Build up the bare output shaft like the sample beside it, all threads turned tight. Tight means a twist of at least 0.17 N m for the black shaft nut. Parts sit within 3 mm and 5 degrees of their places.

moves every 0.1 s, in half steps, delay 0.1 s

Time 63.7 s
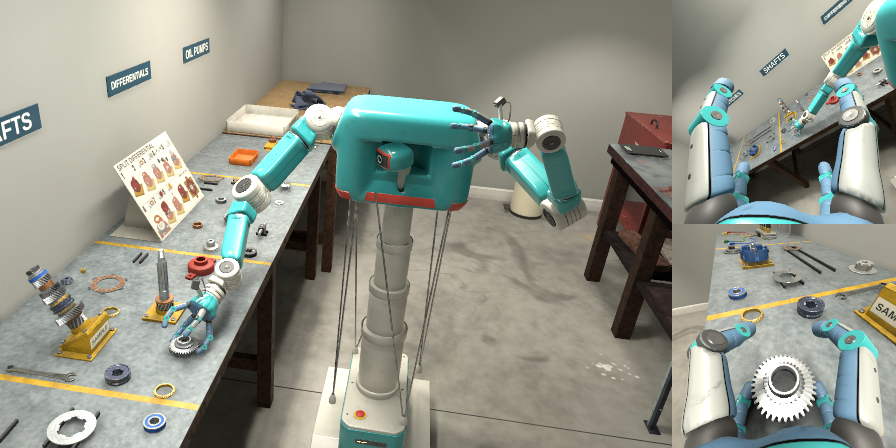C526 R421726544457540419451565558093t500453623i548500623m500559622r441500621e451672652 L582597581402514513512488599126t500573623i573500623m500427623r427500623e668648601

R495418513498502499500m500462496r541500495
R490412524500504500500m500460495r542500494
R483404536500506500500m500458494r544500493
R478398543500506500500m500456494r546500493
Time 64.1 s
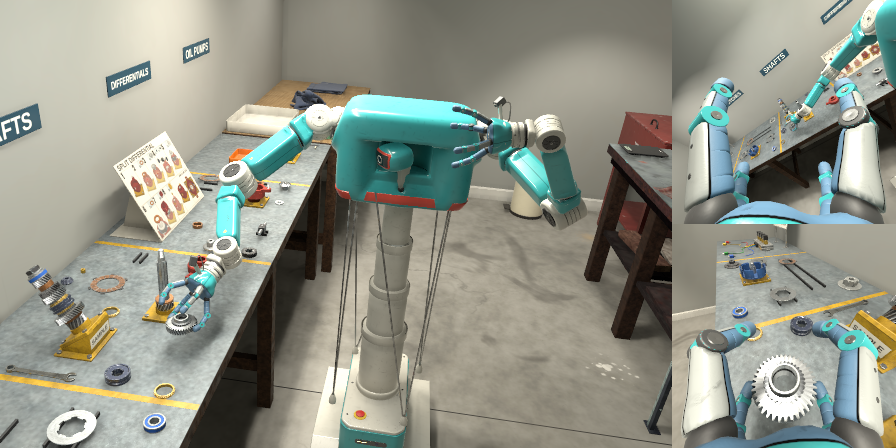C526 R419709548455540420452565559093t500453623i548500623m500559622r442500622e440663657 L582597581402514513512488599126t500573623i573500623m500427623r427500623e668648601

R480394544499506502500m500454493r547500492
R480392544499506502500m500452492r547500491
R480394544498508499500m500451491r547500491
R476398548498508499500
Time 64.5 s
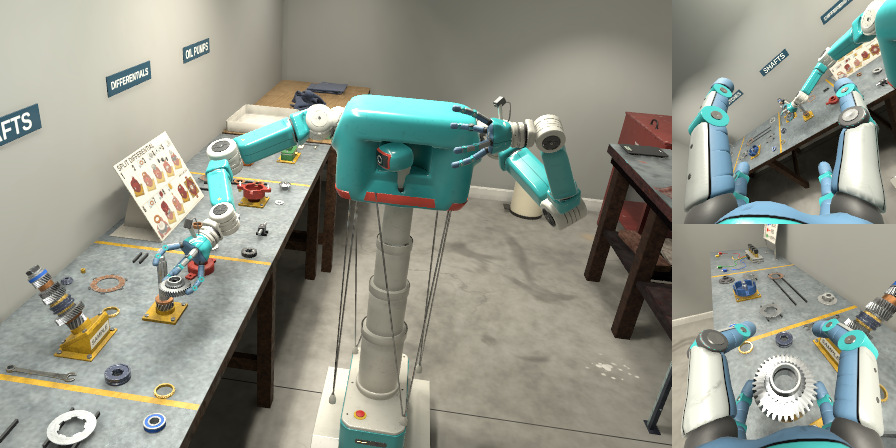C526 R413687557450540423455565562094t500453623i548500623m500559622r443500622e429649667 L582597581402514513512488599126t500573623i573500623m500427623r427500623e668648601

R473404556500506500500
R468410563500506500500
R464420572500508500500
R461444579500510500500
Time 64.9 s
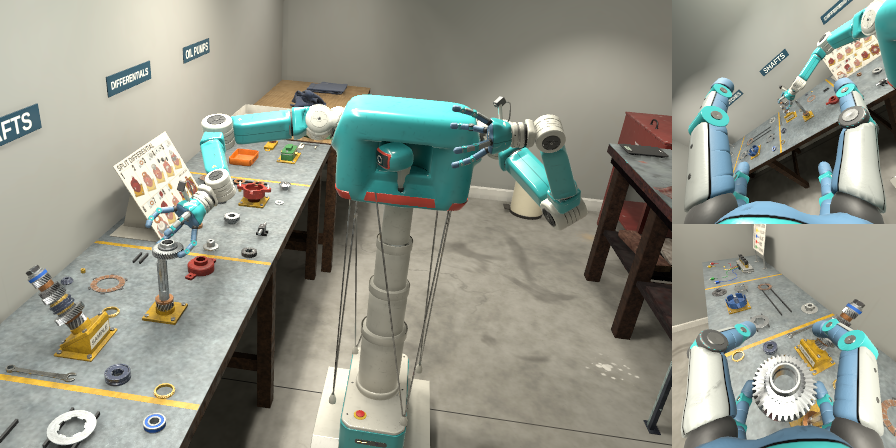C526 R406668570447540425459565564093t500453623i548500623m500559622r443500622e422633678 L582597582402514513512488599126t500573623i573500623m500427623r427500623e668648601

R458480580499510502500
R466514566499510502500
R480544537500508500500e499516519
R495548513500506500500
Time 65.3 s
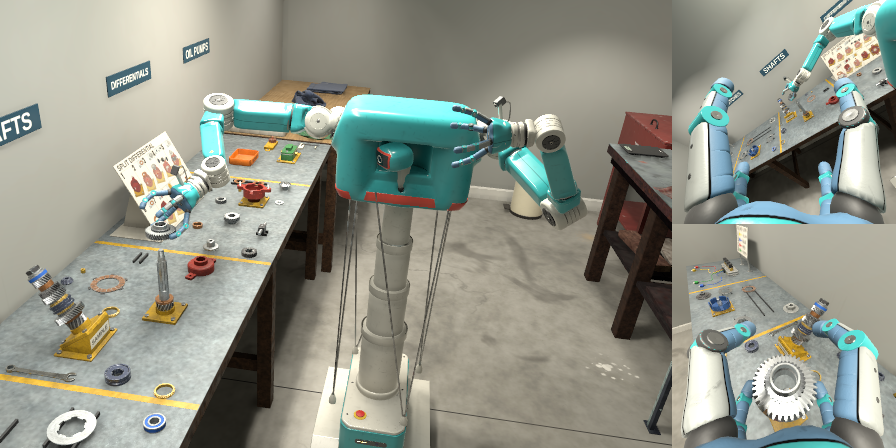C526 R399666584441539429463565567093t500453623i548500623m500559622r443500622e421620690 L582597582402514513512488599126t500573623i573500623m500427623r427500623e668648601

R500526504
hold
hold
hold
